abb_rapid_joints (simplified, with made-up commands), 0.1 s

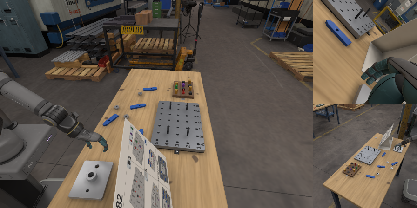R joints -33 12 -39 119 20 15 -13, 506 -20 75, 1 1 -100, 99 -13 1, 54, tips 13 6 104, 18 72 105, 3 73 105. Torso joints 506. Base. Camera 770 -432 633, -1 79 -61, 100 0 -1
MoveAbsJ [-33.4,11.8,-39.2,119.5,19.8,14.8,-12.9], v10, fine, tool0;
g_MoveTo 53.7;
Set_thumb [13.0,6.0,104.5];
Set_index [18.0,72.0,105.5];
Set_middle [3.3,72.6,105.2];
Set_torso [506.0];
Set_base [0.0,0.0,0.0];

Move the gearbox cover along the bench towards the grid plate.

MoveAbsJ [-12.3,12.1,-29.2,117.4,35.3,17.9,-37.6], v1000, fine, tool0;
g_MoveTo 53.9;
Set_thumb [13.1,6.6,104.4];
Set_index [17.9,72.2,105.5];
Set_middle [3.3,72.8,105.2];
